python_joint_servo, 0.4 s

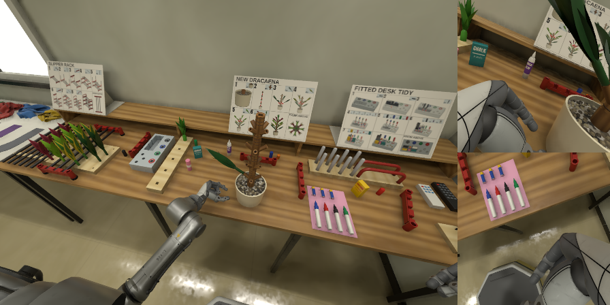R joints 33 122 -74 123 -48 45 -139, 297 -392 269, -35 75 -55, 47 -37 -80, 14, tips 15 29 134, 16 72 136, 7 47 80, -11 44 71. L joints -6 16 -24 113 9 -37 73, 553 126 59, 33 -77 -55, -91 -41 1, 17, tips 15 -27 134, 16 -73 136, 7 -47 80, -10 -44 71. Torso joints 750. Base. Camera 133 16 714, 71 16 -69, 22 -98 0
right.servo_j([0.584, 2.133, -1.299, 2.152, -0.846, 0.793, -2.426])
right.gripper.move(0.014)
right.move_thumb(0.015, 0.029, 0.134)
right.move_index(0.016, 0.072, 0.136)
right.move_middle(0.007, 0.047, 0.080)
right.move_ring(-0.011, 0.044, 0.071)
left.servo_j([-0.112, 0.278, -0.422, 1.971, 0.153, -0.640, 1.274])
left.gripper.move(0.017)
left.move_thumb(0.015, -0.027, 0.134)
left.move_index(0.016, -0.073, 0.136)
left.move_middle(0.007, -0.047, 0.080)
left.move_ring(-0.010, -0.044, 0.071)
torso.move(0.750)
base.move(0.000, 0.000, 0.000)

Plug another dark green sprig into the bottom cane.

right.move_thumb(0.016, 0.029, 0.134)
right.move_index(0.017, 0.073, 0.135)
left.servo_j([-0.112, 0.289, -0.397, 1.989, 0.154, -0.671, 1.286])
left.gripper.move(0.012)
left.move_thumb(0.015, -0.032, 0.133)
left.move_index(0.016, -0.067, 0.135)
